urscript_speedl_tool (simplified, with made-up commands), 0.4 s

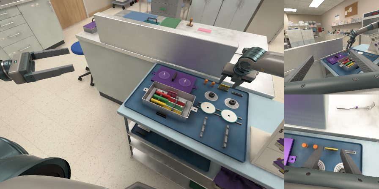R 485 533 542, 21 90 38, 87 0 -49, 62. L -285 294 436, 89 7 46, 46 -4 -89, 128. Base. Camera 600, 0 76 66, 100 0 0

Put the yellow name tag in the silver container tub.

right: speedl(in_tool([-0.021, -0.002, 0.045, 0.00, 0.00, 0.00]), a=5)
right: rq_move(135)
left: speedl(in_tool([0.000, 0.000, 0.000, 0.00, 0.00, 0.00]), a=5)
left: rq_move(0)
set_base([0.000, 0.000, 0.000])
